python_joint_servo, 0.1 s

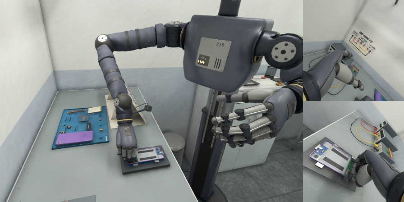R joints 79 43 -122 107 -138 22 -144, 446 -103 28, 0 0 -100, 52 85 0, 0, tips 18 38 107, 19 51 108, 6 43 74, -10 40 66, -21 39 60. L joints 3 44 13 139 58 -57 83, 471 201 384, 35 -88 -32, -93 -37 -1, 96, tips 15 12 123, 21 -106 124, 4 -106 125, -13 -107 122, -28 -104 102. Torso joints 811. Base. Camera 805 311 555, -67 -60 -45, -69 73 5
right.servo_j([1.376, 0.750, -2.126, 1.873, -2.415, 0.381, -2.510])
right.gripper.move(0.000)
right.move_thumb(0.018, 0.038, 0.107)
right.move_index(0.019, 0.051, 0.108)
right.move_middle(0.006, 0.043, 0.074)
right.move_ring(-0.010, 0.040, 0.066)
right.move_little(-0.021, 0.039, 0.060)
left.servo_j([0.050, 0.774, 0.221, 2.431, 1.020, -0.997, 1.447])
left.gripper.move(0.096)
left.move_thumb(0.015, 0.012, 0.123)
left.move_index(0.021, -0.106, 0.124)
left.move_middle(0.004, -0.106, 0.125)
left.move_ring(-0.013, -0.107, 0.122)
left.move_little(-0.028, -0.104, 0.102)
torso.move(0.811)
base.move(0.000, 0.000, 0.000)

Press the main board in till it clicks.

right.servo_j([1.360, 0.743, -2.126, 1.854, -2.421, 0.371, -2.511])
right.move_thumb(0.018, 0.043, 0.107)
left.servo_j([0.054, 0.774, 0.217, 2.427, 1.019, -0.997, 1.446])
